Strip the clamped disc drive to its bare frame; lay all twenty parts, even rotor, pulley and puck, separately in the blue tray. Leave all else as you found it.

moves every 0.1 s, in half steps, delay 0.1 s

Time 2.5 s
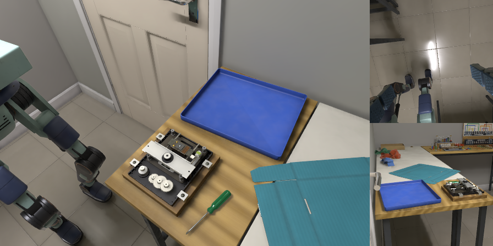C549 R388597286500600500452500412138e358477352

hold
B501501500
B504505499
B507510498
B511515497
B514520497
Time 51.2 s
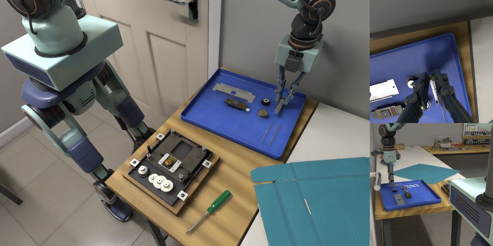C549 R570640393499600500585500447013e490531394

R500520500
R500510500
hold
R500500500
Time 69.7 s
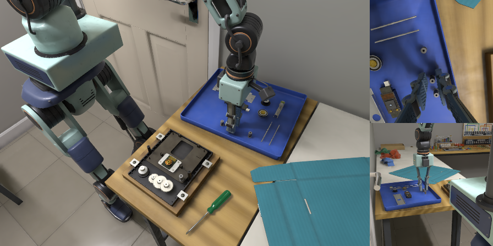C549 R529642371500600500446500416019e476505391

R486452485
R475442471e466462502
R458446453500502500500e461462491
R444462439500504502500
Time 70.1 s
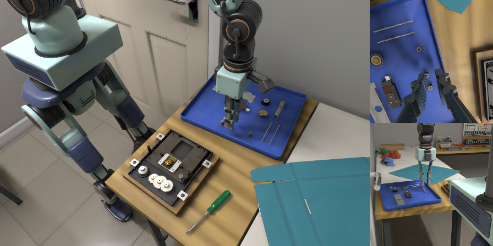C549 R526633368501600500446500416019e470499392

R435474425500506502500
R434484423
R433490426500504500500
R435494425
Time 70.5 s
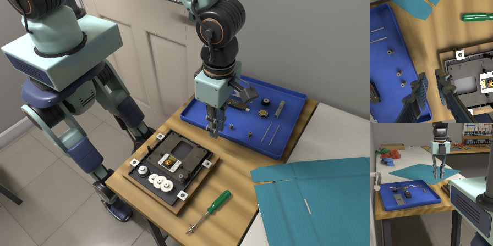C549 R513627353500600500444500417019e462493386

R433498426500504502500
R435500425499504502500
R438506429498504500500
R444516437
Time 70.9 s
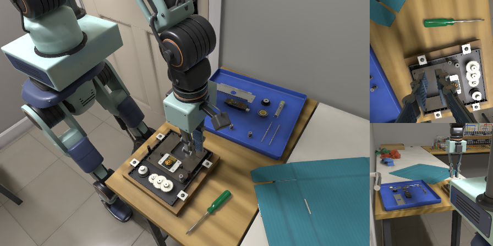C549 R499626337500600500442500419019e455492378

R464530463
R486542485
R500536498
R500522500
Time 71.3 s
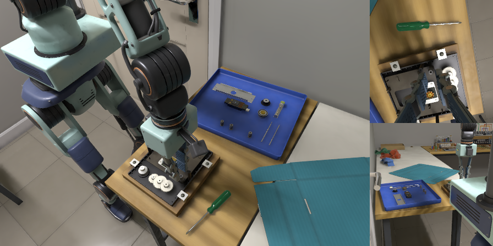C549 R491632328500600500441500419019e453495371

R500508500
hold
hold
hold
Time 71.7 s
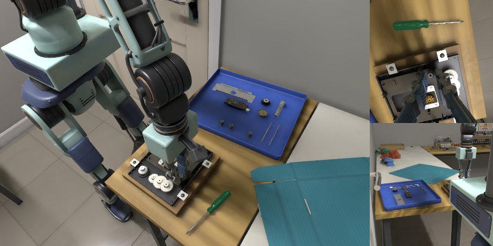C549 R491635328500600500441500419019e454496370

R500500500500500500481
hold
hold
hold
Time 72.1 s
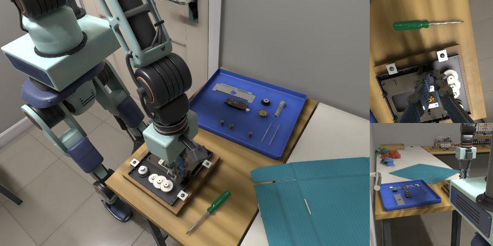C549 R491635328500600500441500419009e454496370

hold
hold
hold
hold
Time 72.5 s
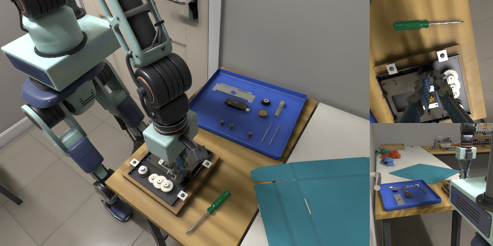C549 R491635328500600500441500419009e454496370

R500488500
R500474502
R505454505
R513446513
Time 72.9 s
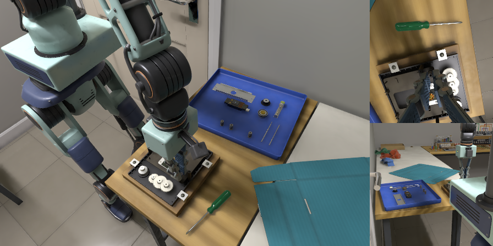C549 R491631328500600500441500419009e453495371

R540458538
R567480564500498502500
R580496575500496502500
R580504575500496500500
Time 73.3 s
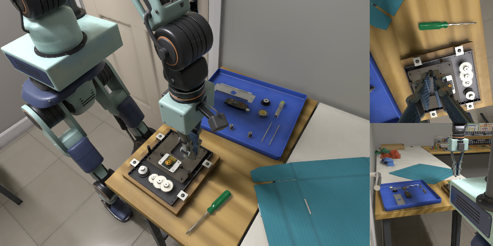C549 R501623338499600500441499419009e454491378

R578508576501496498500
R580512577501496498500
R580522577500496500500
R575530572500496500500
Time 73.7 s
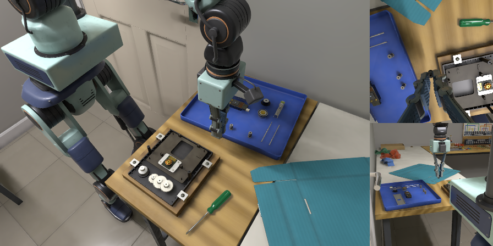C549 R519626355500600500444500417009e463494386

R567542564500496498500
R556552552501496498500
R535554533
R516548515
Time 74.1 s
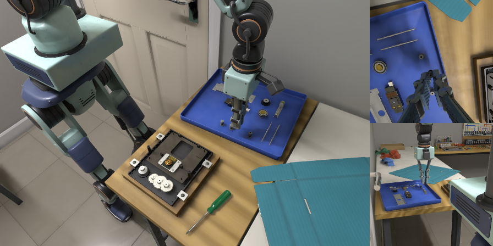C549 R532635368499600500446500416009e473502391

R505534505
R502520501
R500508500
hold
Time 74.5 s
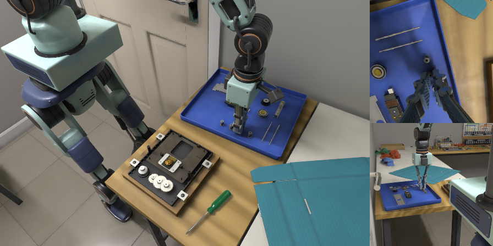C549 R533642369500600500446500416009e477507391

hold
hold
hold
R498502499
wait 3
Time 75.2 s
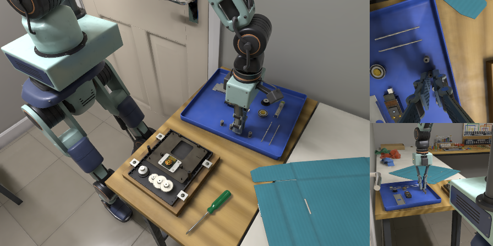C549 R533642369500600500446500416009e477507391

R500502500500500500513
hold
hold
hold
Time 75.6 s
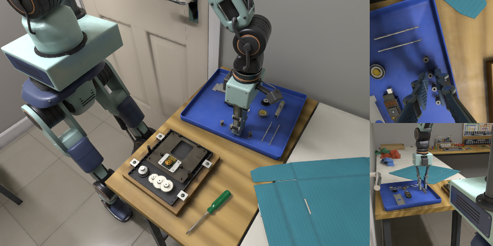C549 R533642369500600500446500416021e477507390

hold
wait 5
R502486500
R497468497
R482448484
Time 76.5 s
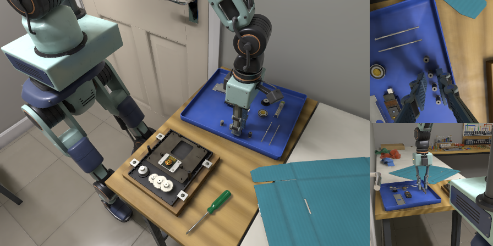C549 R533641369500600500446500416022e477507391

R463436466
R442446448500502500500
R429464435500504502500
R421478427500504502500
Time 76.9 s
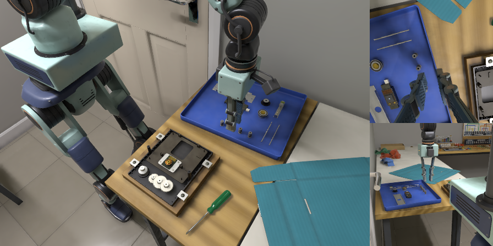C549 R526629362501600500446500416022e468498389

R419486427500504500500
R421494427500504500500
R422498426499504502500
R420500425499504502500
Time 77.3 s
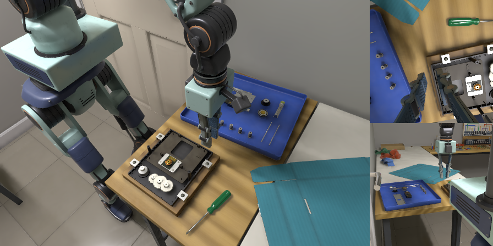C549 R509626346501600500444501417022e458492382

R421502427
R421506430500502500500
R429516435500504500500
R449528453
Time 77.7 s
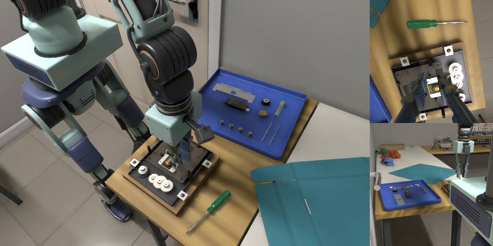C549 R491627330500600500442500419022e451491373

R468538469
R484534485
R497524497
R500512502
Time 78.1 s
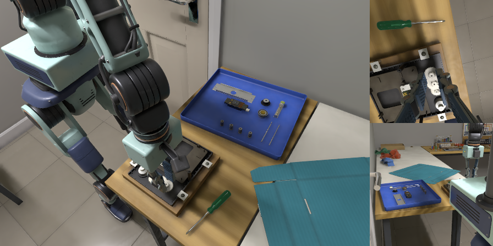C549 R483633322501600500441501419022e449495366

hold
hold
hold
R500500500500500500478
hold
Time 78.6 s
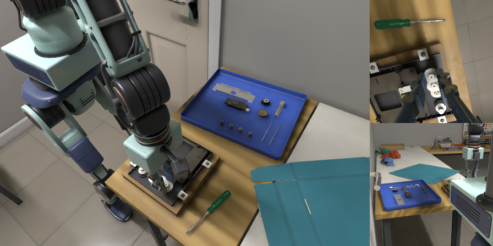C549 R483635323500600500441500419022e450496366

hold
hold
hold
hold
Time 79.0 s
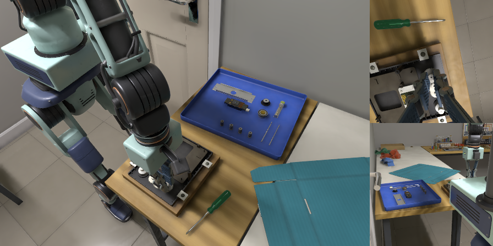C549 R483635322500600500441500419010e450496366

hold
hold
R500490500
R502476501
R513456509
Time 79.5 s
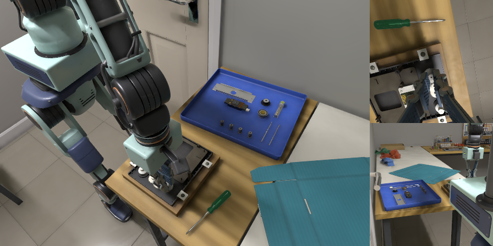C549 R483634322500600500441500419010e450496366

R526454521
R549466540
R569478557500498502500
R581490565
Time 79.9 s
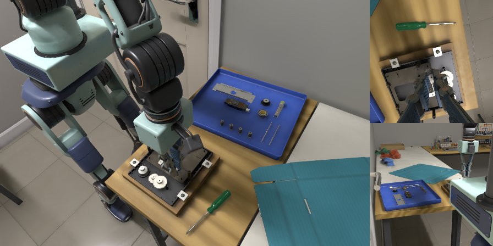C549 R491625329500600500441500419010e449491372

R584498566500496500500
R581500565
R580500565502498500500
R584504568502498500500
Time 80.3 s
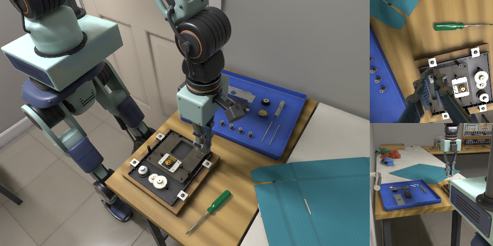C549 R509625343500600500443500418010e458492380

R584508568500496498500
R582510567500496498500
R581514565
R580522565502498500500
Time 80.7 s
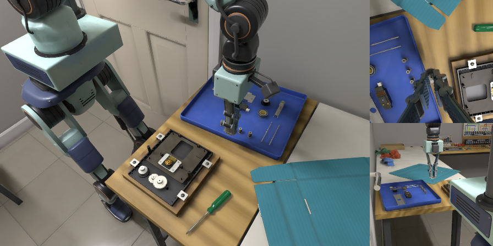C549 R527626358500600500445500417010e467497387

R577532562500496498500
R567544554500496498500
R554552545
R531550525
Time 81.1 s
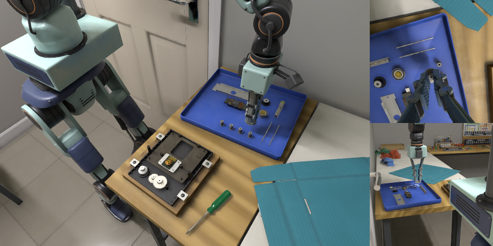C549 R542634371499600500446499416010e477507392

R513542509
R504532501
R502520500
R500508500
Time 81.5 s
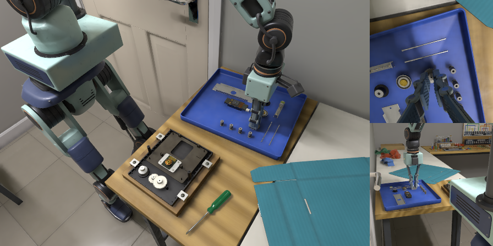C549 R545643373500600500446500416010e482514393

hold
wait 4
R498502500
hold
hold
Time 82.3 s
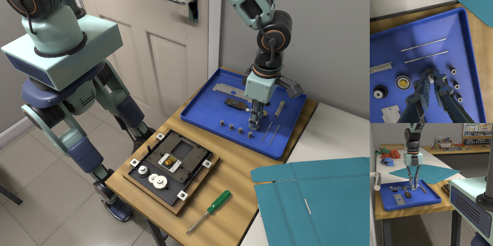C549 R545643373500600500446500416010e483514393

hold
R500502498500500500512
hold
hold
hold
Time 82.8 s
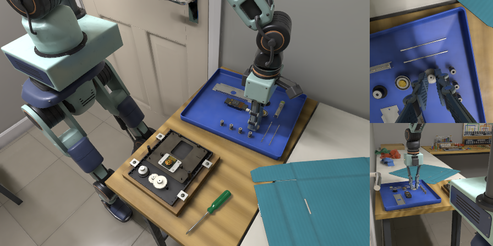C549 R545643373500600500446500416021e483514393

hold
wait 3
R500486500
R495470497
R475454483
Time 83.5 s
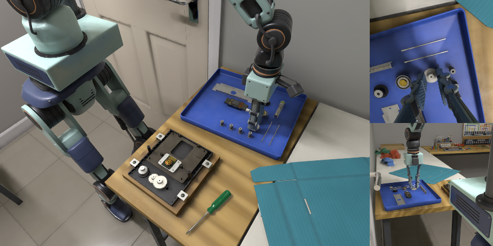C549 R545641373500600500446500416022e482514393

R453448466
R431454451500502502500
R418472444500504502500
R413486437
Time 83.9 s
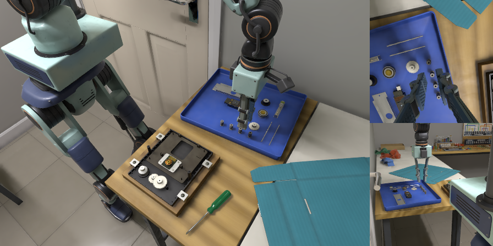C549 R534632365500600500446500416022e474504391

R413492437500502500500
R413496439500504502500
R411500439500504502500
R411502437
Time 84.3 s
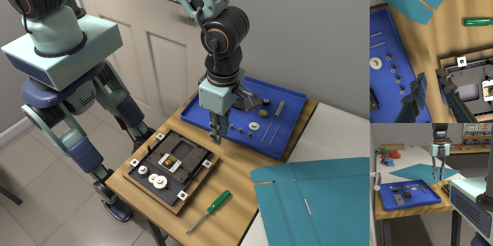C549 R515630351500600500443500418022e464496384

R411500437500502500500
R411500437499504502500
R411500437499504502500
R416502440
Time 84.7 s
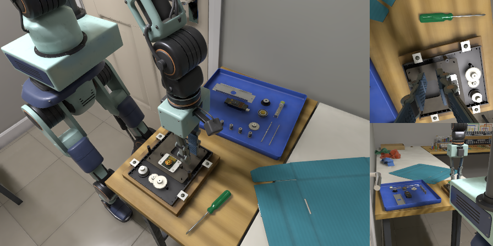C549 R495630338500600500442500419022e455493376

R420504443500502500500
R438516455
R460526471
R482526486
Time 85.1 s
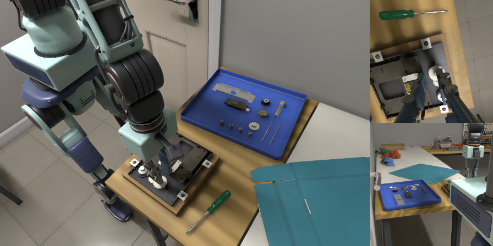C549 R480633327501600500441501419022e447492369

R495522495
hold
hold
R500500500
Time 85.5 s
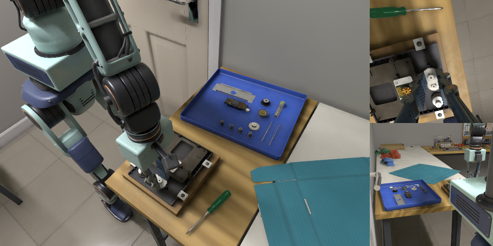C549 R479636325500600500441500419022e447494366

hold
R500500500500500500478
hold
hold
hold
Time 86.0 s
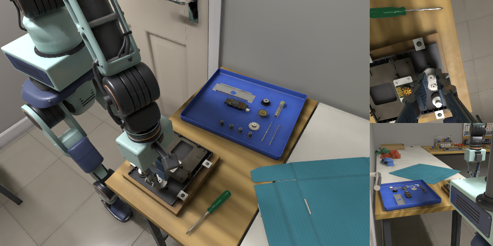C549 R479636325500600500441500419013e448494366

hold
hold
hold
hold
R500488500
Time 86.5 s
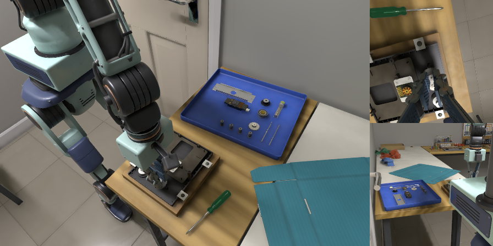C549 R479636326500600500441500419010e447494366

R502476501
R516464515
R533468533
R557480556
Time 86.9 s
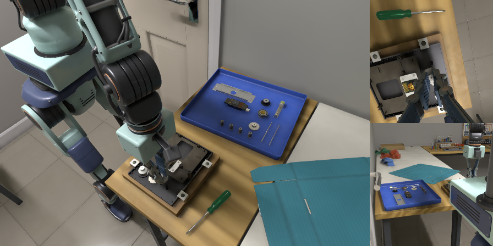C549 R481631327501600500441500419010e446492369

R575492570500496502500
R580498577e544504547
R581500579502496500500e542504545
R580500577501496498500
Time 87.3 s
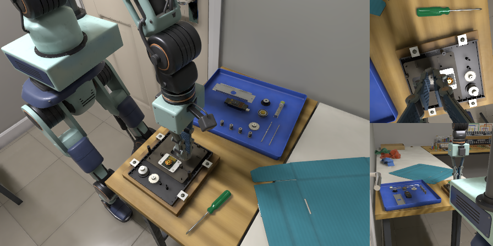C549 R497629343499600500442499418010e454491378

R582500575501496498500
R582502577500496498500
R580506577500496500500
R578512576500496500500
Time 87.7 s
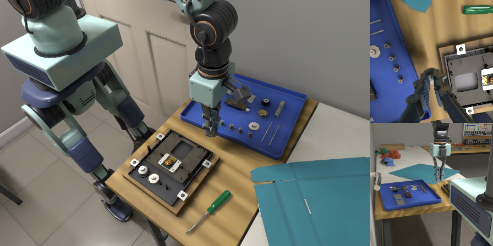C549 R514629360500600500445500416010e462493387

R579518573501496498500
R574528569501496498500
R562540559
R540546540500498500500
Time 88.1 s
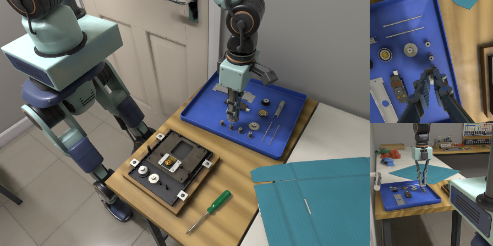C549 R530634375499600500447500415010e472500395

R521544520
R508534506
R502520501
R500508500500500498500
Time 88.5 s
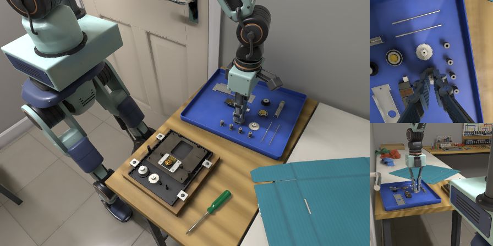C549 R535643379499600500448500415010e479507397

hold
hold
R500502500500500500510
hold
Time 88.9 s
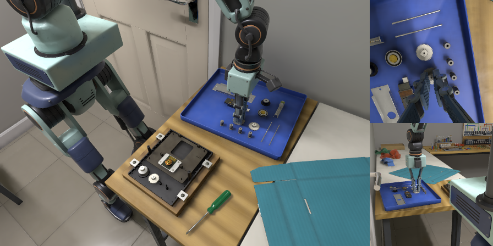C549 R535643379500600500448500415010e479507397

hold
hold
hold
hold
R500486500
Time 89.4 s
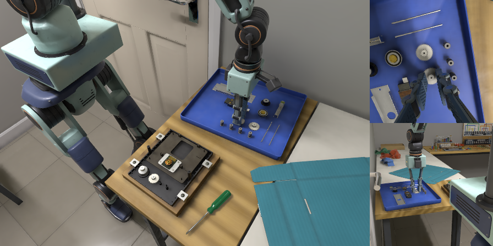C549 R535643379500600500448500415020e479507397

R495470497
R477454483
R459446465500502500500
R438454447
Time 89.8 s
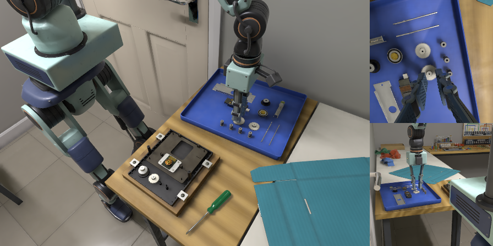C549 R533638378500600500448500415020e476503397

R425470438500504502500
R418484431500504502500
R420492433500504500500
R418496433500504500500
